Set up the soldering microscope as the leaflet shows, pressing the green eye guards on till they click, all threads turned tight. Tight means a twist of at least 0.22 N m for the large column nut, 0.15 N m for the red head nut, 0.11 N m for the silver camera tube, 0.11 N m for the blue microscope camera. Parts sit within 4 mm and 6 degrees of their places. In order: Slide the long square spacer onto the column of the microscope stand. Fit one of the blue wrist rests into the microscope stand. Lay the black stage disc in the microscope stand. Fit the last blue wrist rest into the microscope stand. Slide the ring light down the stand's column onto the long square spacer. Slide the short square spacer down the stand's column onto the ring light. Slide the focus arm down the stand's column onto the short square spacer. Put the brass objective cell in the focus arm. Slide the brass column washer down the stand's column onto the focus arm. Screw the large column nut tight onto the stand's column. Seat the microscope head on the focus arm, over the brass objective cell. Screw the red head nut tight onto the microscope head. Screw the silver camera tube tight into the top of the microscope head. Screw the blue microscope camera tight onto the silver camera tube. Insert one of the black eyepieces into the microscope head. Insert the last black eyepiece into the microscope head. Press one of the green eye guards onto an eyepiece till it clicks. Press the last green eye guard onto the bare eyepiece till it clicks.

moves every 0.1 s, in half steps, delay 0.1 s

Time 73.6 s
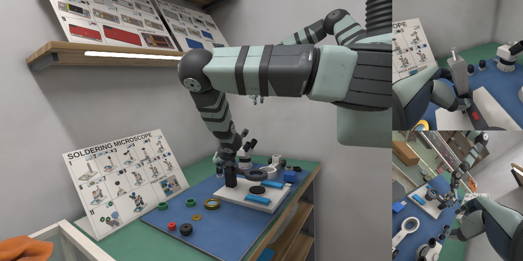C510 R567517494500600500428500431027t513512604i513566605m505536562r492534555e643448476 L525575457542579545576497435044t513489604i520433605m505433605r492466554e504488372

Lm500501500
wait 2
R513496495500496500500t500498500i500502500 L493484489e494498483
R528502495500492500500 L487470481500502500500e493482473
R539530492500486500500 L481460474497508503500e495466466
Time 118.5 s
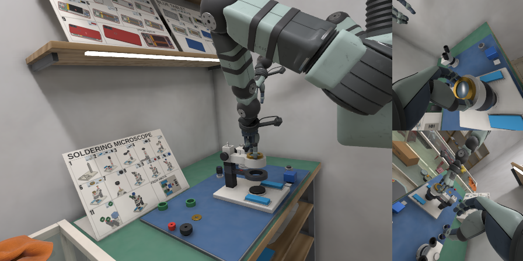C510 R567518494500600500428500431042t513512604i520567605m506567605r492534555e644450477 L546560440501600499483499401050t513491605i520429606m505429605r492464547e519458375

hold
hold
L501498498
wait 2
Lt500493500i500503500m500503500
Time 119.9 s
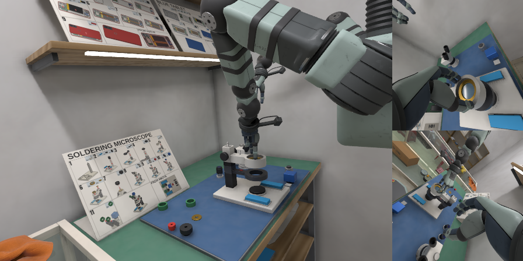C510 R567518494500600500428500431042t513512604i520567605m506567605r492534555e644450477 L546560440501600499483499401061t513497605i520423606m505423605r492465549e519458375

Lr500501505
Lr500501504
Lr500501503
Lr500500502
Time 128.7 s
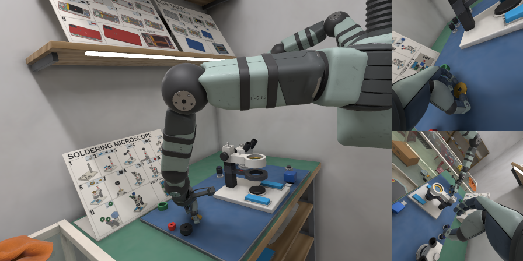C510 R567518494500600500428500431042t513512604i520567605m506567605r492534555e644450477 L490601414518598500507499400016t514481591i515442592m505463556r492466550e497497351

L505454505501508502500
L513438511500516500500
L524426523500526500500i500505498m500499499r500499499
L532422535500532500500
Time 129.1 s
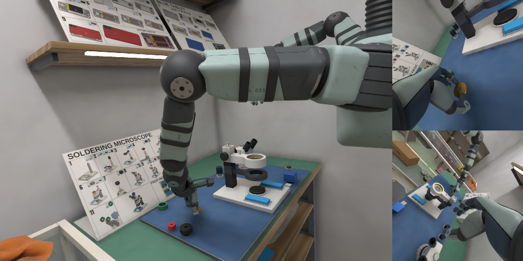C510 R567518494500600500428500431042t513512604i520567605m506567605r492534555e645450477 L493589417518598499496500400016t514481591i514442592m505463555r492466549e498487351

L539422546500536500500
L542426551500536500500
L544430551500536500500
L546432550500536500500
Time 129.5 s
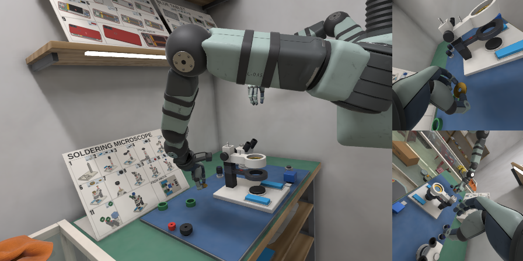C510 R567518494500600500428500431042t513512604i520567605m506567605r492534555e645450477 L501573427517598494470500405017t514481591i514442592m505462554r492465548e502477359

L547432552500536500500
L547434552500536500500
L547436554500536500500
L547438554500536500500
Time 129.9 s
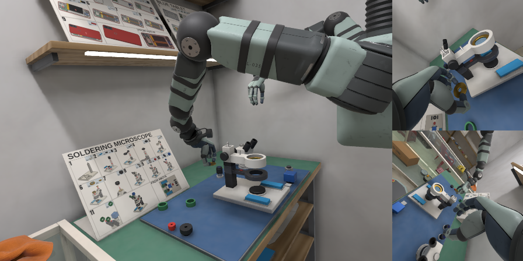C510 R567518494500600500428500431042t513512604i520567605m506567605r492534555e645450477 L511559439515598490445500416017t514481591i514442592m505462554r492465548e508471369

L549438555500536500500
L549442555500536500500
L550454557502536499500
L547468554502532499500
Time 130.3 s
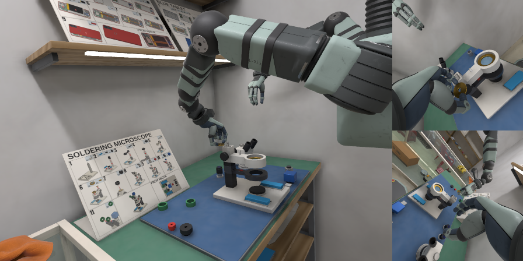C510 R567518494500600500428500431042t513512604i520567605m506567605r492534555e645450477 L521547452511598487425500434017t514481591i514442592m505462554r492465548e515470381

L534496535500520500500
L516518514500510500500
L504516501
L501506496
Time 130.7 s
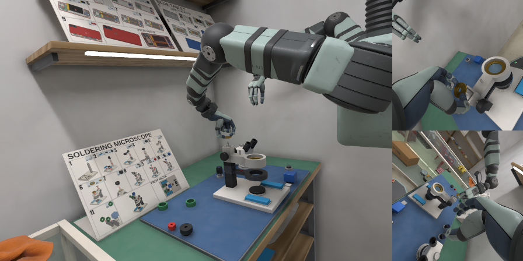C510 R567518494500600500428500431042t513512604i520567605m506567605r492534555e645450477 L526549458510598485418500443017t514481591i514442592m505462554r492465548e518474388

L501500496500500500500
hold
hold
hold
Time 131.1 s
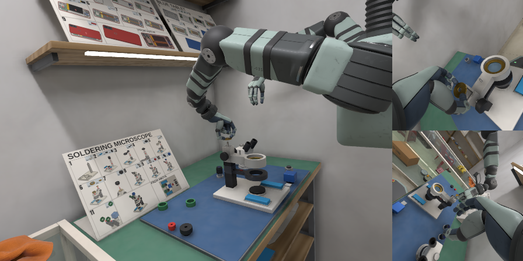C510 R567518494500600500428500431042t513512604i520567605m506567605r492534555e645450477 L526549458510598485418500443017t514481591i514442592m505462554r492465548e518474388

hold
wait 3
L501498496
hold
hold
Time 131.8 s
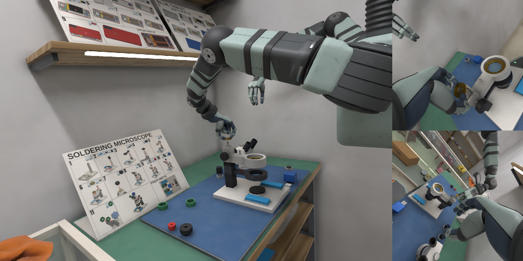C510 R567518494500600500428500431042t513512604i520567605m506567605r492534555e645450477 L526549458510598485418500443017t514481591i514442592m505462554r492465548e518474388

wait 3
L501504496502500499500
L501510496
L499514496502500499500
L499516498
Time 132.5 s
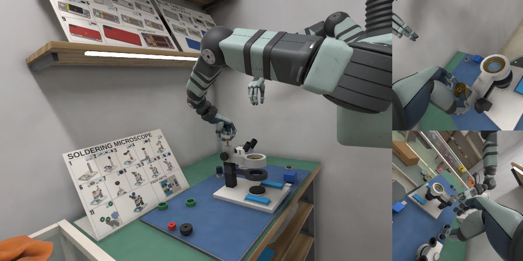C510 R567518494500600500428500431042t513512604i520567605m506567605r492534555e645450477 L526551457510599486418500443017t514481591i514442592m505462554r492465548e518475388

L501514498
L501514496
L501512496
L501512496
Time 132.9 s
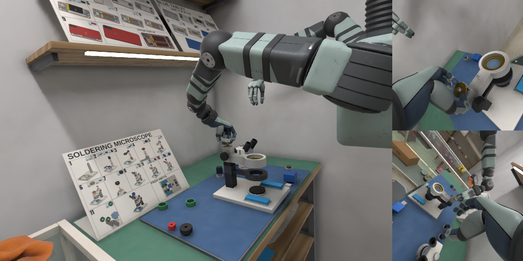C510 R567518494500600500428500431042t513512604i520567605m506567605r492534555e645450477 L526554457510599486418500443017t514481591i514442592m505462554r492465548e517476388

hold
hold
hold
L501498498t500499499i501503499
Lt501500500i500501500
